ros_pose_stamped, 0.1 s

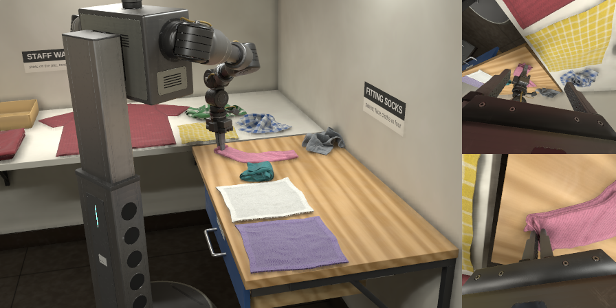R 454 45 816, 0 -6 -100, 0 -100 6, 6. L 441 298 1005, 16 -55 -82, 96 27 0, 109. Base. Camera -990 -1459 1608, 66 66 -37, 70 -72 -3
right_pose: {position: {x: 0.4539, y: 0.0453, z: 0.8156}, orientation: {x: 1.000, y: 0.001, z: 0.002, w: 0.028}}
right_gripper: {position: 0.0065}
left_pose: {position: {x: 0.4406, y: 0.2984, z: 1.0052}, orientation: {x: 0.575, y: 0.761, z: -0.180, w: 0.240}}
left_gripper: {position: 0.1094}
base: {forward: 0.0000, left: 0.0000, turn_left: 0.000}

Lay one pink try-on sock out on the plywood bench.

right_pose: {position: {x: 0.4548, y: 0.0433, z: 0.8214}, orientation: {x: 1.000, y: 0.005, z: -0.002, w: 0.024}}
right_gripper: {position: 0.0063}
left_pose: {position: {x: 0.4410, y: 0.2982, z: 1.0051}, orientation: {x: 0.575, y: 0.762, z: -0.180, w: 0.240}}
